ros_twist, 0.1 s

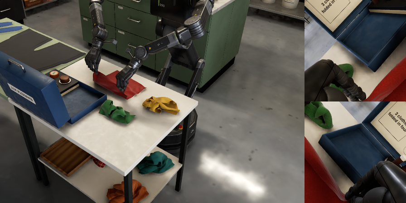R 592 -141 77, 6 2 -100, 96 29 6, 0, tips 14 48 123, 24 51 126, 5 37 120, -10 44 55, -22 42 51. L 620 86 74, 7 -2 -100, -95 30 -7, 0, tips 14 -36 125, 24 -47 125, 7 -50 127, -10 -43 56, -22 -42 51. Base. Camera 1643 998 1044, -65 -45 -61, -59 81 3

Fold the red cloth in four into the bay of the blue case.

right_twist: {linear: {x: -0.096, y: 0.011, z: 0.031}, angular: {x: 0.08, y: -0.21, z: -0.07}}
right_gripper: {position: 0.000}
right_thumb: {thumb_x: 0.000, thumb_y: 0.000, thumb_z: 0.000}
right_index: {index_x: 0.000, index_y: 0.000, index_z: 0.000}
right_middle: {middle_x: 0.000, middle_y: 0.000, middle_z: 0.000}
right_ring: {ring_x: 0.000, ring_y: 0.000, ring_z: 0.000}
right_little: {little_x: 0.000, little_y: 0.000, little_z: 0.000}
left_twist: {linear: {x: -0.098, y: 0.011, z: 0.038}, angular: {x: -0.04, y: -0.20, z: -0.14}}
left_gripper: {position: 0.000}
left_thumb: {thumb_x: 0.000, thumb_y: 0.000, thumb_z: 0.000}
left_index: {index_x: 0.000, index_y: 0.000, index_z: 0.000}
left_middle: {middle_x: 0.000, middle_y: 0.000, middle_z: 0.000}
left_ring: {ring_x: 0.000, ring_y: 0.000, ring_z: 0.000}
left_little: {little_x: 0.000, little_y: 0.000, little_z: 0.000}
cmd_vel: {linear: {x: 0.000, y: 0.000}, angular: {z: 0.00}}
